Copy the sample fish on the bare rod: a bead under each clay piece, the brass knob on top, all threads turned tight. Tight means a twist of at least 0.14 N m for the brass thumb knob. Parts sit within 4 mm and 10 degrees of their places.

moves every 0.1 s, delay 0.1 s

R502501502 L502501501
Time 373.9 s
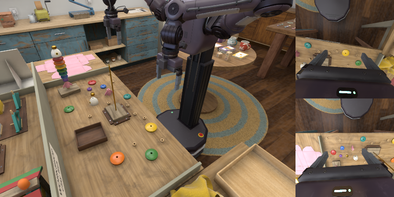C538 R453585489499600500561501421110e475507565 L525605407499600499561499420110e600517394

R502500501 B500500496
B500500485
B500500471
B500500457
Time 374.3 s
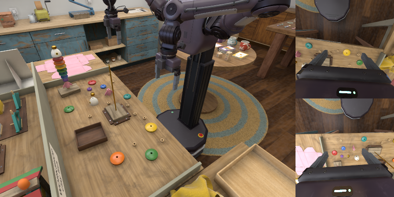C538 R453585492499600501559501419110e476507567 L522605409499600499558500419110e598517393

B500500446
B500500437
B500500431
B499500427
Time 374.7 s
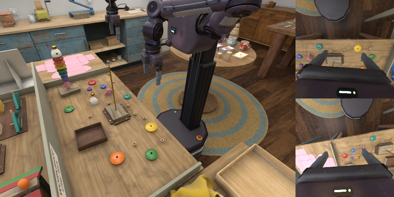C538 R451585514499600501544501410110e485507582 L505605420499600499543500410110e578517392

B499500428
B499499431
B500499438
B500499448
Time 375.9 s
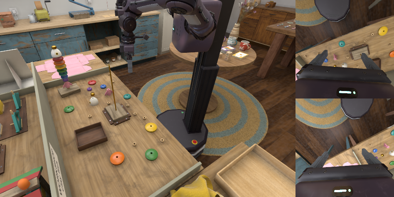C538 R457585555500600501513501401110e513508610 L479605448499600499513500401110e532516402

hold
hold
hold
hold
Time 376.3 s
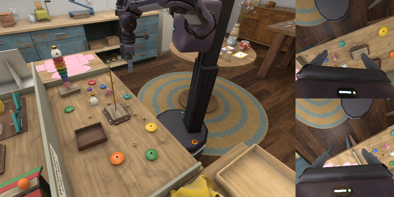C538 R458585555500600501513501401110e513508611 L479605449499600499512500401110e533516403

R502501501 L503505490500510499460
L506510477500522499460
L507514465500532498460
L508517456500539497500e519511483
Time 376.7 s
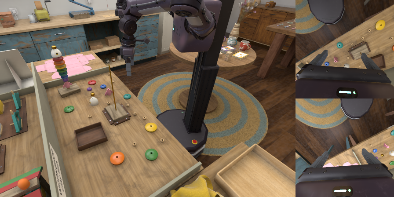C538 R458585555500600501513501401110e513508610 L480608441500600500490500401110e535518400

L509519452499543497500e519510485
R501501503 L509519453498544498460e517511487
L508519453497544498460e515518485
L508518453497544499464e515523484
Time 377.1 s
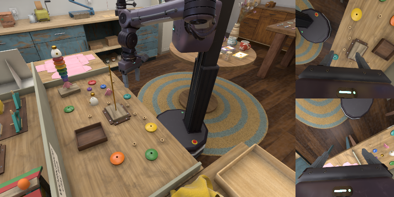C538 R458585555500600501513501401110e513508610 L484616420504600497432501426070e544522393

L508519452497544499500e516527484
L508519452496544499500e518529485
L507519452496544500500e520534486
L506519453496544500500e522538487
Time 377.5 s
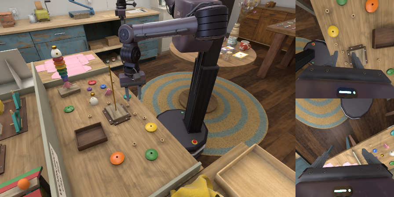C538 R458585555500600501513501401110e513508611 L487624398501600491401500484036e553533386

L507518452496543501500e524536490
L507518453496543501500e525530493
L506519455495544502500e524524496
L505519458494544504500
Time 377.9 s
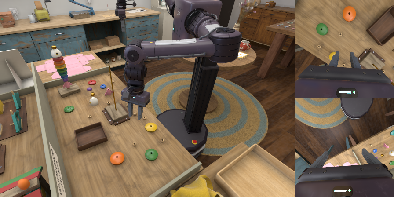C538 R458585555500600501513501401110e513508611 L490633377493599488412500548034e565549382

L503517466493542508500
L501517475491541513500e534516502
L498517485491539518500e539516507
L496517494492538522500
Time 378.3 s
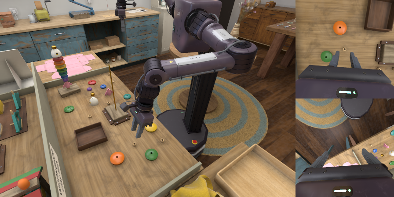C538 R458585555500600501513501401110e513508611 L490641362472595487458500591034e581558382

L493515502495536526500e528506508
L494514506498533526500e512493503
L496510506500527522500e495488497
L498506506501520516500e485489494
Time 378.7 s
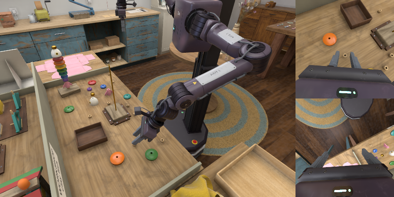C538 R458585555500600501513501401110e513508611 L488648362438578505507500600034e597562387

L499502506501511509500
hold
L500498504501501501500
hold
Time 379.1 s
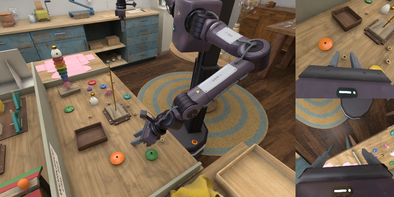C538 R458585555500600501513501401110e513508611 L488649362431571515521501598034e596559387

hold
L501500502
L500502502
L500504503
L500505503
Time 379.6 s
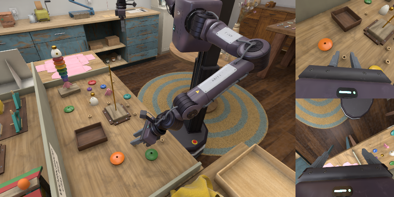C538 R458585555500600501513501401110e513508611 L487649363431571515522500598034e595559386

L501505503e483495494
L501504502e482494494
L502505503e483496495
L501504502e483497495
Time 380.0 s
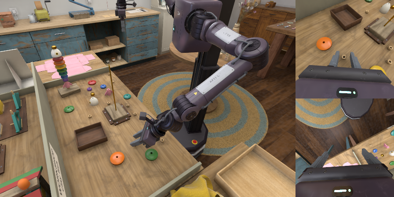C538 R458585555500600501513501401110e513508611 L487652363431571515522500598034e593558385

L502505501e482497495
L501505501
L501505502
L501505502
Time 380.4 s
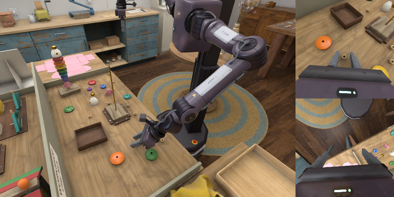C538 R458585555500600501513501401110e513508611 L487654363431571515522500598034e590557385

L502504502
L502504502
L502504502e482498495
L501504502e480498494
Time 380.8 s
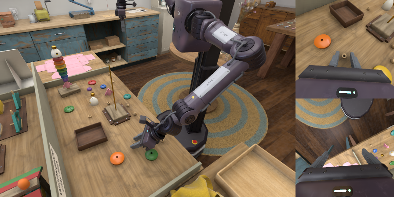C538 R458585555500600501513501401110e513508611 L487657363431571515522500598034e589557384

L501505502e481500496
R502501501 L501499502
hold
hold
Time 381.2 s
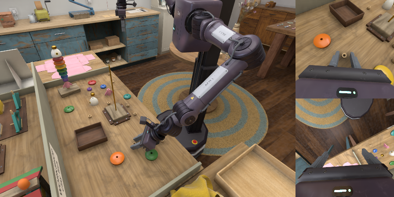C538 R458585555500600501513501401110e513508611 L487657363431571515522500598034e587555384

hold
hold
hold
hold
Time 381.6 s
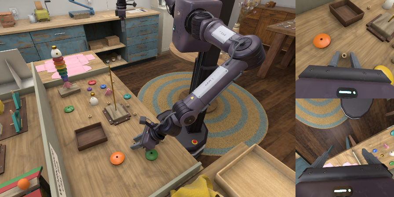C538 R458585555500600501513501401110e513508611 L487657363431571515522500598034e587555384

L501498501
L500498501500499500479
hold
L501499502
hold
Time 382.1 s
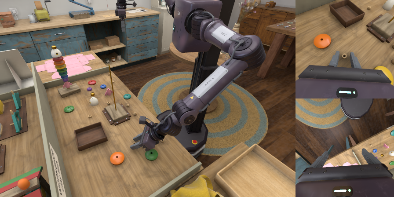C538 R458585555500600501513501401110e513508611 L487657363431571515521500598034e587555384

hold
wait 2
L502499501500500500495
hold
hold
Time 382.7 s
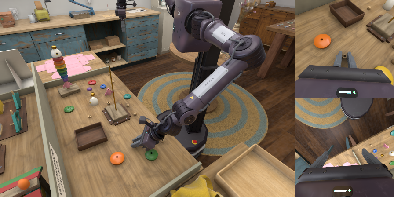C538 R458585555500600501513501401110e513508611 L487657363431571515521500598017e587555384

L501500502
L501498502
L501487502
L501474503
L499461508
